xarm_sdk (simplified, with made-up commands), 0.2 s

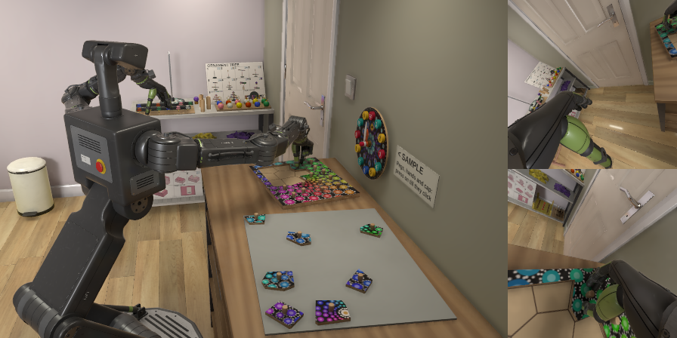R 710 -235 34, 0 -1 -100, 94 34 0, 27, tips 15 25 124, 24 67 126, 6 67 126, -10 41 64, -21 39 59. L 413 270 234, 0 0 -100, -100 0 0, 96, tips 15 12 123, 21 -106 124, 4 -106 125, -13 -107 122, -28 -104 102. Base. Camera -719 -1185 748, 70 59 -40, 64 -77 0
right.set_servo_cartesian([710.5, -235.3, 34.0, -180.0, 0.4, 110.0])
right.set_gripper_position(240)
right.move_thumb(14.7, 24.7, 124.4)
right.move_index(24.0, 67.0, 125.8)
right.move_middle(6.2, 66.6, 125.5)
right.move_ring(-10.1, 40.9, 63.6)
right.move_little(-21.3, 38.7, 58.7)
left.set_servo_cartesian([412.7, 270.0, 234.2, 179.8, -0.1, -90.0])
left.set_gripper_position(850)
left.move_thumb(15.1, 12.0, 123.1)
left.move_index(21.1, -105.7, 124.2)
left.move_middle(4.0, -106.2, 125.3)
left.move_ring(-12.5, -106.9, 121.5)
left.move_little(-28.1, -104.4, 102.2)
base.move(0.0, 0.0, 0.0)

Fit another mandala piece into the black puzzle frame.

right.set_servo_cartesian([710.6, -235.6, 36.8, -180.0, 0.4, 110.0])
right.set_gripper_position(222)
right.move_thumb(14.7, 26.1, 124.6)
right.move_index(23.9, 67.1, 125.8)
right.move_middle(6.2, 66.7, 125.5)
right.move_ring(-10.1, 41.0, 64.3)
right.move_little(-20.6, 38.9, 59.5)
base.move(0.0, -0.1, 0.0)
